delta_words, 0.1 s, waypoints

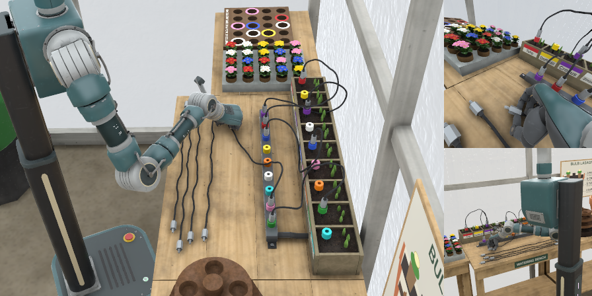R -18 1187 1443, -11 92 37, 96 0 29, 3, tips 17 33 105, 20 57 106, 7 43 72, -10 40 64, -21 39 57. Base. Camera 1192, -2 67 74, 100 3 0

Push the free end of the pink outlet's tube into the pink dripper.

R right 3 up 27 near 10 close 3t501510496i500491497m500500497r500500497l501501497 B500500500
